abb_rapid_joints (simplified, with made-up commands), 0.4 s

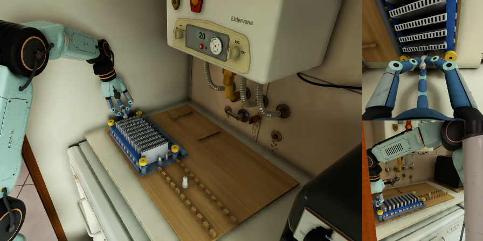R joints -43 13 91 -24 61 -86, 429 295 93, 24 -8 -97, -72 66 -23, 8, tips 0 -11 146, 11 7 146, -10 6 146. Torso joints 105. Base. Camera 119 -526 580, 50 69 -53, 82 -58 1
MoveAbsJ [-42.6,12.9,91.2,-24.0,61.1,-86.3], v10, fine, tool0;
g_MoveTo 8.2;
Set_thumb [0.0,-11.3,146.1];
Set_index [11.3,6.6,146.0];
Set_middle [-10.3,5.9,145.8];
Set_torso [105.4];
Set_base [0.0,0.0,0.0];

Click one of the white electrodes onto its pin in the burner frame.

MoveAbsJ [-39.9,15.4,87.9,-17.6,63.5,-92.0], v80, fine, tool0;
g_MoveTo 0.0;
Set_thumb [0.0,-4.4,142.0];
Set_index [1.0,1.1,140.6];
Set_middle [-0.2,-0.2,140.3];
Set_base [-0.1,-0.1,0.0];
